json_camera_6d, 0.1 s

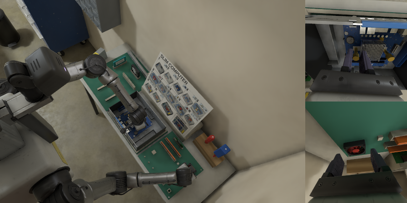R 199 391 1168, 28 17 95, -60 -74 31, 72. L -91 146 1247, -8 44 90, -48 -80 35, 21. Base. Camera 1254, 8 -44 -90
{"right": {"position": [0.199, 0.391, 1.168], "rotation": [-0.750, 0.653, 0.106, -0.599, -0.739, 0.309], "gripper": 0.072}, "left": {"position": [-0.091, 0.146, 1.247], "rotation": [-0.874, 0.404, -0.272, -0.480, -0.805, 0.349], "gripper": 0.021}, "base": [0.000, 0.000, 0.000]}

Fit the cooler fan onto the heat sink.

{"right": {"position": [0.199, 0.392, 1.168], "rotation": [-0.750, 0.653, 0.106, -0.599, -0.739, 0.309], "gripper": 0.072}, "left": {"position": [-0.091, 0.146, 1.247], "rotation": [-0.553, 0.729, -0.403, -0.829, -0.528, 0.183], "gripper": 0.021}, "base": [0.000, 0.000, 0.000]}
